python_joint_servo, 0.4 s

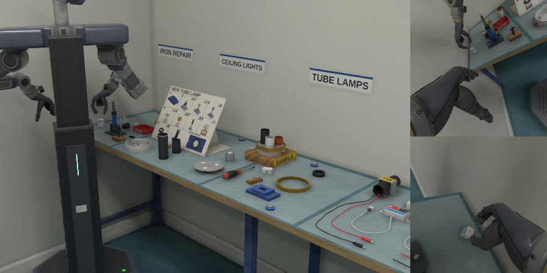R joints 35 48 -54 54 68 -66 -58, 597 -200 89, 0 0 -100, 54 84 0, 37, tips 15 21 124, 23 73 125, 6 74 125, -10 40 66, -21 39 59. L joints 72 60 -116 126 42 -53 15, 340 100 158, 0 0 -100, -65 76 0, 96, tips 15 12 123, 21 -106 124, 4 -106 125, -13 -107 122, -28 -104 102. Torso joints 679. Base. Camera -2256 126 858, 90 -30 -31, -32 -95 0
right.servo_j([0.616, 0.842, -0.949, 0.951, 1.190, -1.147, -1.016])
right.gripper.move(0.037)
right.move_thumb(0.015, 0.021, 0.124)
right.move_index(0.023, 0.073, 0.125)
right.move_middle(0.006, 0.074, 0.125)
right.move_ring(-0.010, 0.040, 0.066)
right.move_little(-0.021, 0.039, 0.059)
left.servo_j([1.260, 1.054, -2.028, 2.200, 0.738, -0.918, 0.255])
left.gripper.move(0.096)
left.move_thumb(0.015, 0.012, 0.123)
left.move_index(0.021, -0.106, 0.124)
left.move_middle(0.004, -0.106, 0.125)
left.move_ring(-0.013, -0.107, 0.122)
left.move_little(-0.028, -0.104, 0.102)
torso.move(0.679)
base.move(0.000, 0.000, 0.000)

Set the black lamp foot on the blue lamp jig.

right.servo_j([0.585, 0.837, -0.937, 0.874, 1.211, -1.118, -1.087])
right.gripper.move(0.040)
right.move_thumb(0.015, 0.019, 0.124)
right.move_index(0.023, 0.074, 0.125)
right.move_middle(0.006, 0.075, 0.125)
right.move_ring(-0.010, 0.041, 0.067)
right.move_little(-0.021, 0.039, 0.060)
left.servo_j([1.257, 1.055, -2.025, 2.199, 0.741, -0.920, 0.257])
